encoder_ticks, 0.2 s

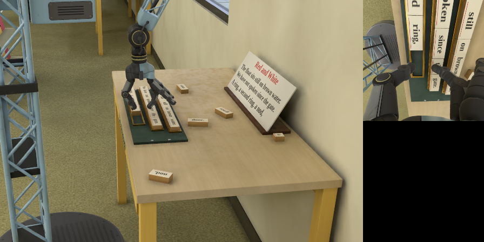R joints 1 67 7 141 13 -31 1, 371 37 74, 4 0 -100, 98 -20 4, 40, tips 0 -33 176, 30 123 158, 0 31 178, -30 123 159. Torso joints 784. Base. Camera -131 -1735 754, 33 87 -38, 94 -35 2
2065,2816,2128,3647,2197,1697,2064,40,0,-33,176,30,123,158,0,31,178,-30,123,159,784,0,0,2048

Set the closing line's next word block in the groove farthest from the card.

2155,2804,2097,3638,2141,1722,2055,40,0,-33,176,30,124,158,0,31,179,-30,124,158,784,0,0,2048
